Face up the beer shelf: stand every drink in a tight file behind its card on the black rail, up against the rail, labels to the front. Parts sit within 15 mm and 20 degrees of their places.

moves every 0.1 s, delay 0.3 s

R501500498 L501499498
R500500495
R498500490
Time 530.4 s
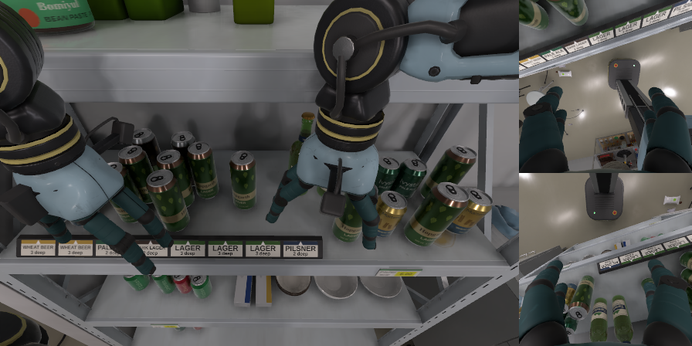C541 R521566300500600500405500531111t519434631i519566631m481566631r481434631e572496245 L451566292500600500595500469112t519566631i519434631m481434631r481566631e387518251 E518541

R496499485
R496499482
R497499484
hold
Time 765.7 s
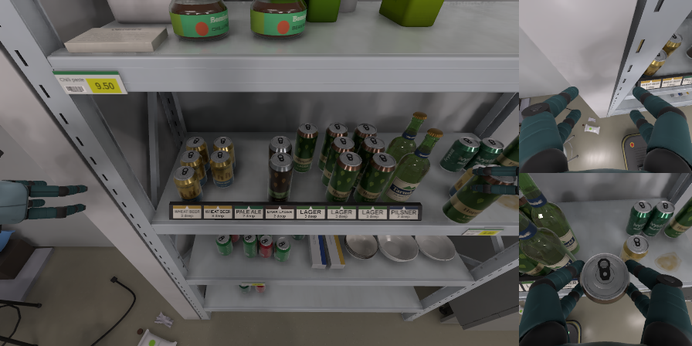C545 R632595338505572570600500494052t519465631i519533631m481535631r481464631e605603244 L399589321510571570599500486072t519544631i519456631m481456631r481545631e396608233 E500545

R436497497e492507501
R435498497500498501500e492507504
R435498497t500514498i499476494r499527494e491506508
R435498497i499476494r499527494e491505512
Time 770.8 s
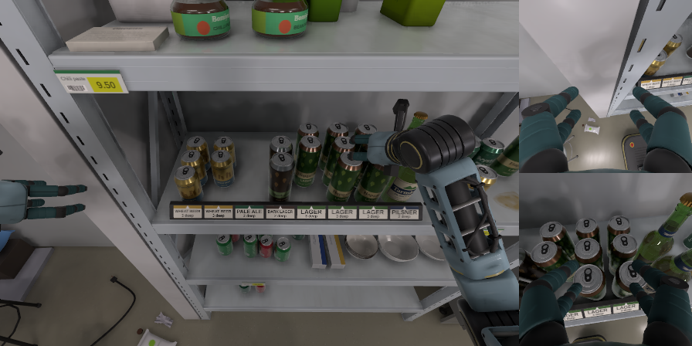C545 R566588355509566574599501487070t519456631i519543631m481543631r481457631e592604268 L399588321511571570599499486072t519544631i519456631m481456631r481545631e396607233 E500545

R571499486499495499500
R572499490499493499500
R572499494500491499500
R572499495500491499500
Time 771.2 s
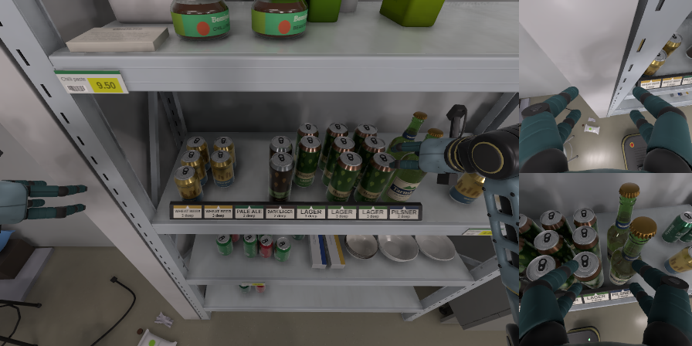C545 R591588347508570571599501488070t519456631i519543631m481543631r481457631e601603257 L399589321511571570599499486072t519544631i519456631m481456631r481545631e396608233 E500545

R571499497500491500500
R571499497500492500500
R571499498501492499500
R570499498501492499500
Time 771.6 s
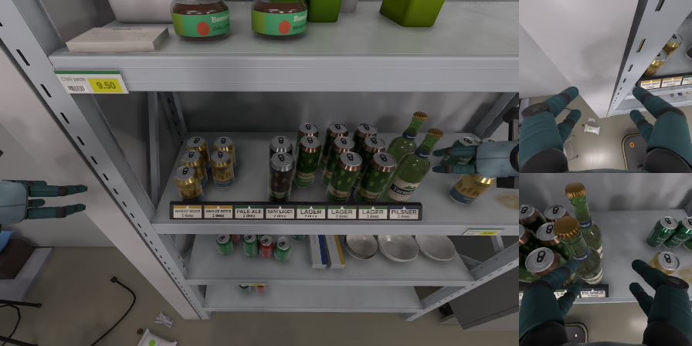C545 R616588346501571571600500499070t519456631i519543631m481543631r481457631e606600250 L399589321510571570599499486072t519544631i519456631m481456631r481545631e396608233 E500545

R567499499501492499500
R562499499500493499500
R551499499500495499500
R537499498500497499500
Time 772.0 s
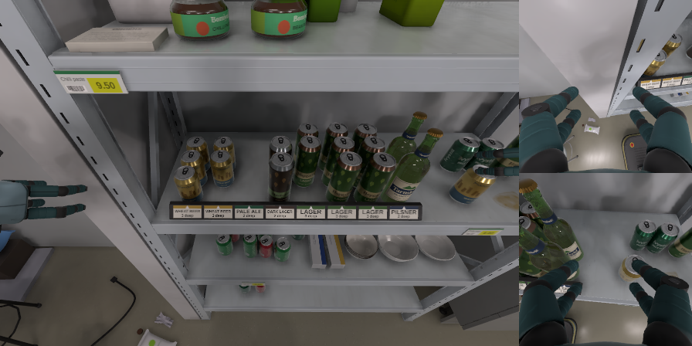C545 R639588345493570571600501510070t519456631i519543631m481543631r481457631e611594251 L399589321510571570599499486072t519544631i519456631m481456631r481545631e396608233 E500545

R521498498
R509499498
R502498499500500499500
hold
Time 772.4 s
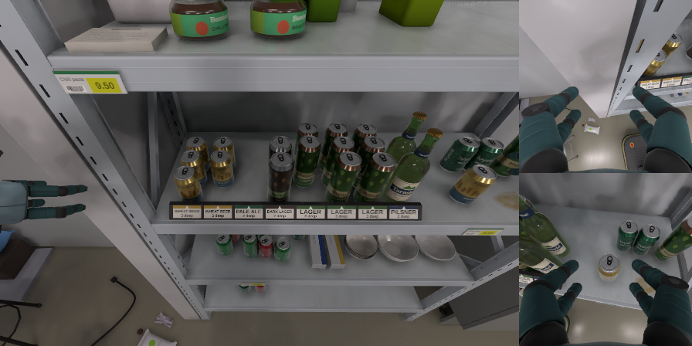C545 R656588345488570570599501516070t519456631i519543631m481543631r481457631e616584255 L399588321510571570599500486072t519544631i519456631m481456631r481545631e396608233 E500545

R499499499
hold
R499503502t500497500i500504500m500504500r500496500
R497509508
R496518515m500503500
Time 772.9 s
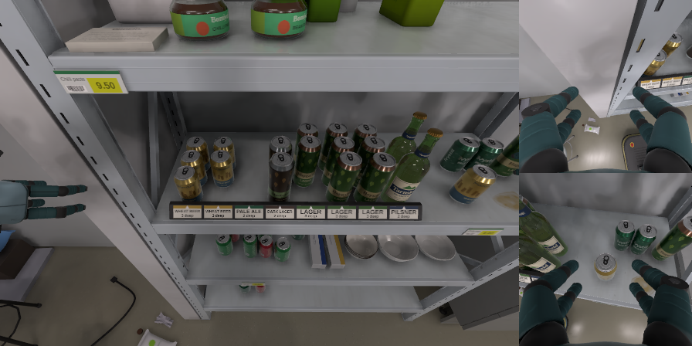C545 R657588345488570570599500517070t519456631i519543631m481543631r481457631e617582256 L399589321510571570599500486072t519544631i519456631m481456631r481545631e396608233 E500545

R495527521
R495535524
R495540524
R496542521
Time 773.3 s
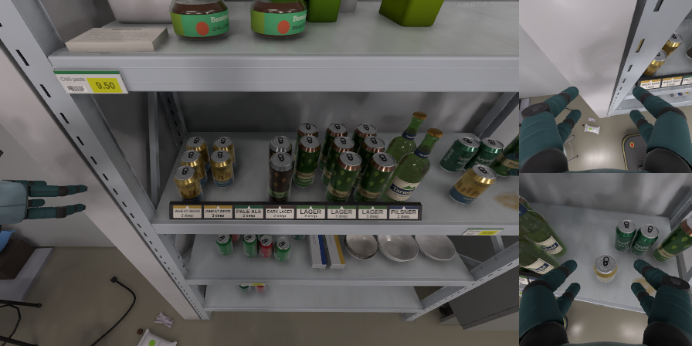C545 R657591348488570570599500517076t519454631i519546631m481546631r481454631e616582257 L399588321510571570599500486072t519544631i519456631m481456631r481545631e396608233 E500545

R496543517
R497539512
R497533508
R498522504
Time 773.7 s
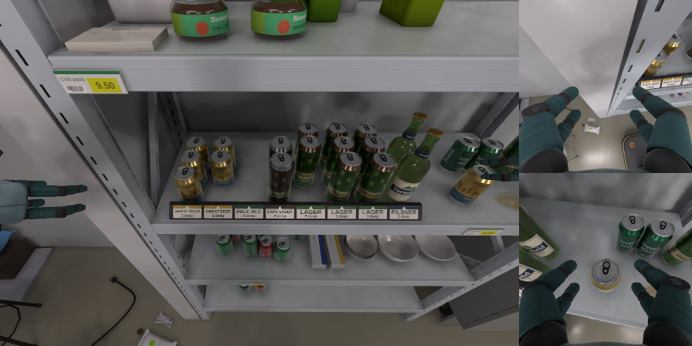C545 R655604356488570570599500517077t519454631i519547631m481547631r481453631e613584262 L399589321510571570599500486072t519544631i519456631m481456631r481545631e396607233 E500545

R499511501
R499504499
hold
hold
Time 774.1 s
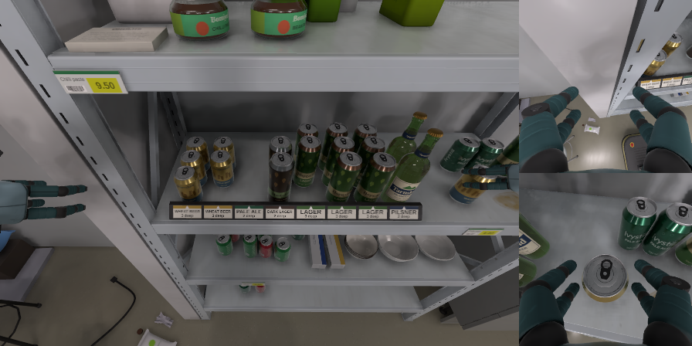C545 R655616360488570570599500517077t519454631i519547631m481547631r481453631e610586265 L399588321510571570599500486072t519544631i519456631m481456631r481545631e396608233 E500545

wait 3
R500500499
hold
hold
R500499499
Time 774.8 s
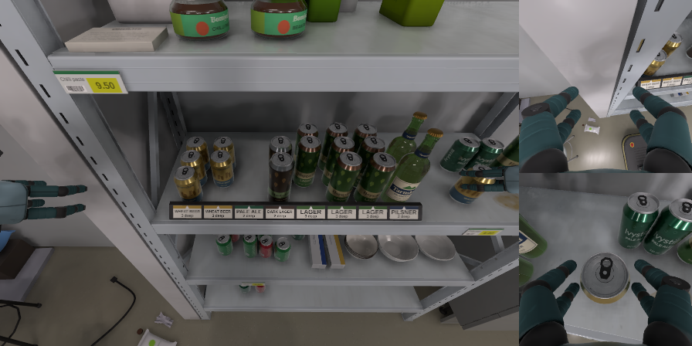C545 R655617360488570570599500517077t519454631i519547631m481547631r481453631e610586265 L399588321510571570599500486072t519544631i519456631m481456631r481545631e396608233 E500545

hold
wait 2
Rt500512500i500488500m500488500r500511500
hold
Rt500512500i500488500m500488500r500511500
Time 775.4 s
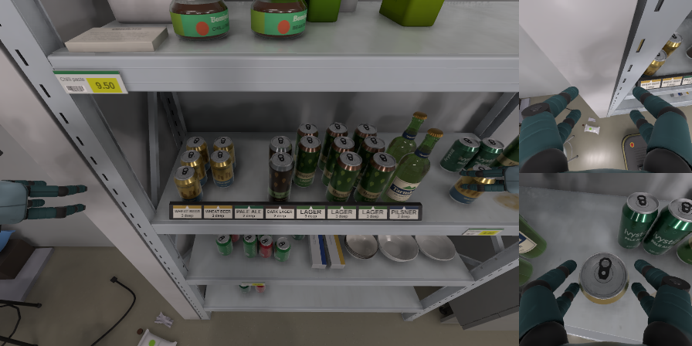C545 R655617360488570570599500517077t519454631i519547631m481547631r481453631e610586265 L399588321510571570599500486072t519544631i519456631m481456631r481545631e396608233 E500545

Rt499500500i500495500m500495500r500505500
Rt500498500i500495500m500500499r500499500
Rt500506499i500491499m500491499r500509499
Rt500515498i500483497m500482497r500519497
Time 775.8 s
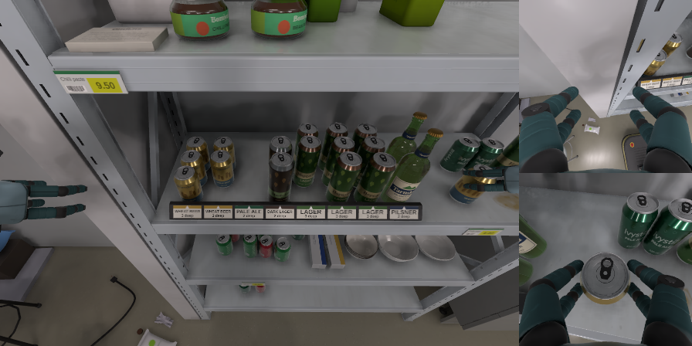C545 R655617360488570570599500517056t519464631i519536631m481537631r481462631e610586265 L399589321510571570599499486072t519544631i519456631m481456631r481545631e396608233 E500545

Rt500520496i500476494m500474494r500528494
R499498498i500476494
R500496499499500500500
R500494499m500474494
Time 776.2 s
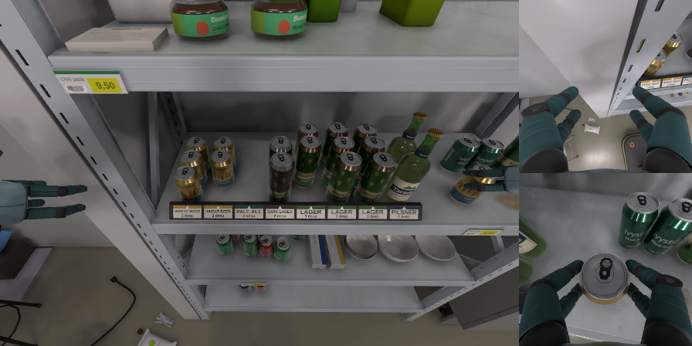C545 R655617360488570570599500517053t519465631i519534631m481535631r481463631e610586265 L399589321510571570599500486072t519544631i519456631m481456631r481545631e396608233 E500545

R500491499499500500500i500475494
R499491498
R498492498
hold
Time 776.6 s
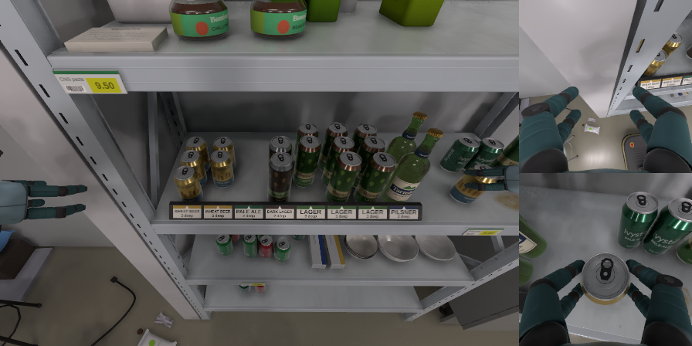C545 R655617360488571569599500517052t519466630i519534631m481535631r481464631e610585265 L399588321510571570599500486072t519544631i519456631m481456631r481545631e396607233 E500545

R498496498
hold
R499497498
R498497498
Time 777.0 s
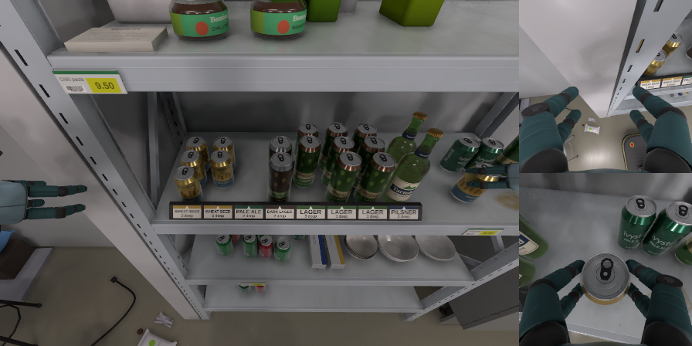C545 R655615360488571569599500517052t519466630i519534631m481535631r481464631e610585266 L399588321510571570599500486072t519544631i519456631m481456631r481545631e396608233 E500545

R490497494
R481497490
R473498485499500500500
R468498483e499522471
R462494480
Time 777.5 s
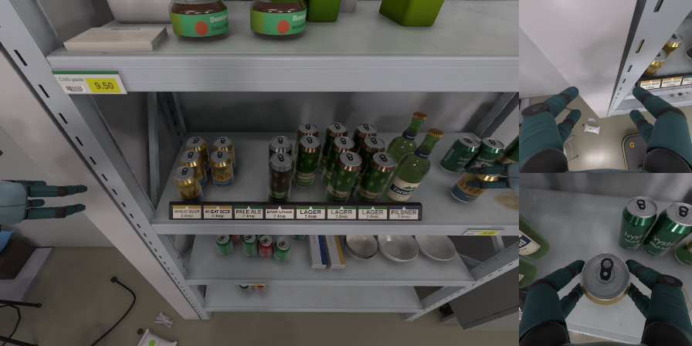C545 R654615359488571569599500516052t519466630i519534631m481535631r481464631e610585264 L399588321510571570599500486072t519544631i519456631m481456631r481545631e396607233 E500545

R457488477500499500500
R452479475
R449474474
R448478474
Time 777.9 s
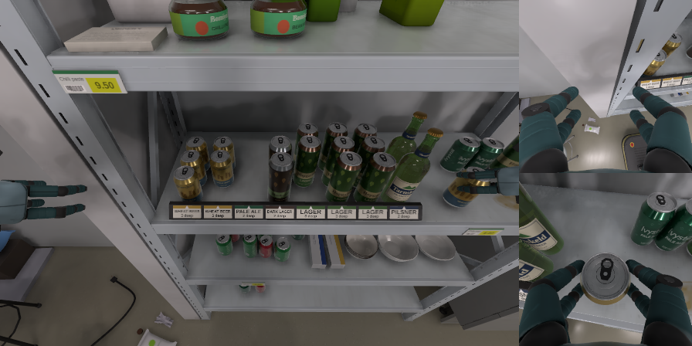C545 R645614355489572569599500516052t519466630i519534631m481535631r481464631e610593255 L399588321510571570599500486072t519544631i519456631m481456631r481545631e396607233 E500545

R447485474
R445493474
R444497475
R442499479
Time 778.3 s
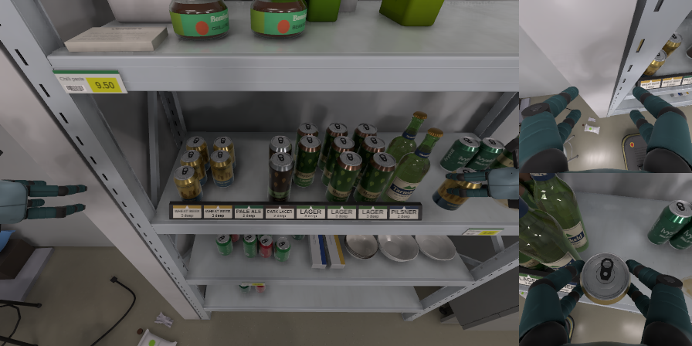C545 R627607346489572569599499516052t519466630i519534631m481535631r481464631e608600245 L399588321510571570599500486072t519544631i519456631m481456631r481545631e396607233 E500545

R440499483
R438499488
R437499492
R437499495
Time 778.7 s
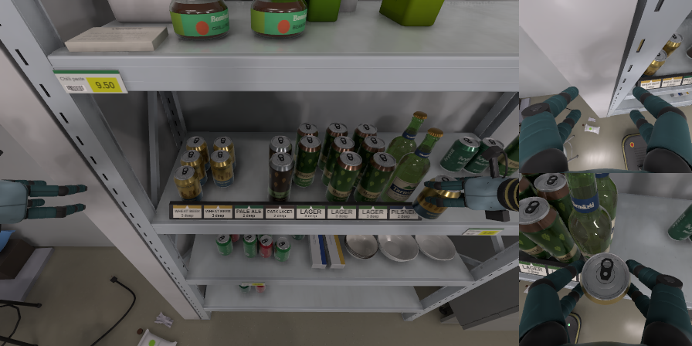C545 R608606339489572569599499516052t519466630i519534631m481535631r481464631e603606237 L399588321510571570599500486072t519544631i519456631m481456631r481545631e396607233 E500545

R437498497
R437498498
R438498498
R438498498
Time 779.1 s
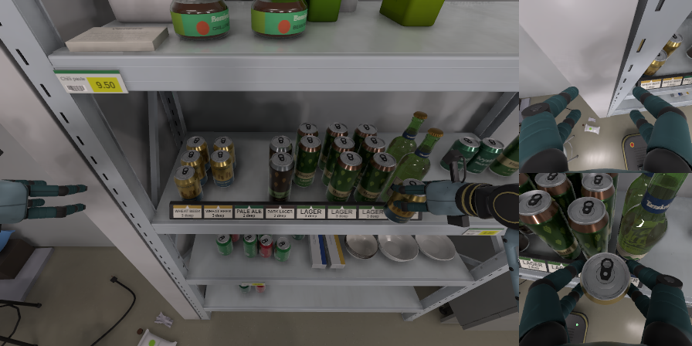C545 R587606337489572568599499516052t519466630i519534631m481535631r481464631e599609236 L399588321510571570599500486072t519544631i519456631m481456631r481545631e396607233 E500545

R438498498
R438498498
R438498498
R438498498e475505529
